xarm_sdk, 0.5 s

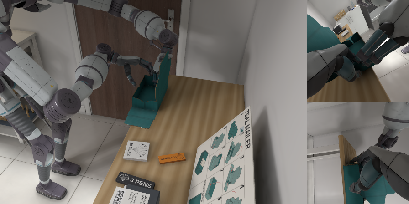R 592 208 862, 67 -41 -62, 68 67 29, 90, tips 22 3 153, 30 114 154, 6 113 155. L 678 232 829, 0 0 -100, 1 100 0, 8, tips 22 -44 152, 29 -72 154, 6 -73 153. Base. Camera 938 -922 1593, -19 77 -60, 97 25 2
right.set_servo_cartesian([591.5, 207.5, 862.2, 154.6, 47.0, 115.6])
right.set_gripper_position(646)
right.move_thumb(21.6, 2.7, 153.1)
right.move_index(29.7, 113.9, 154.5)
right.move_middle(5.7, 113.1, 154.5)
left.set_servo_cartesian([677.9, 232.1, 828.6, 179.9, 0.2, 179.6])
left.set_gripper_position(54)
left.move_thumb(21.6, -44.5, 152.3)
left.move_index(29.5, -71.9, 153.6)
left.move_middle(6.3, -72.9, 153.3)
base.move(0.0, 0.0, 0.0)

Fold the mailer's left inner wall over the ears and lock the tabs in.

right.set_servo_cartesian([591.3, 204.6, 846.5, 154.6, 47.0, 115.6])
right.set_gripper_position(643)
right.move_thumb(21.8, 2.6, 153.0)
right.move_index(29.7, 112.2, 154.4)
right.move_middle(6.2, 112.8, 154.5)
left.set_servo_cartesian([677.9, 232.2, 828.8, 179.9, 0.2, 179.6])
left.set_gripper_position(3)
left.move_thumb(21.7, -49.7, 150.7)
left.move_index(29.3, -65.9, 151.6)
left.move_middle(5.5, -70.4, 152.3)
base.move(-0.1, 0.0, 0.0)
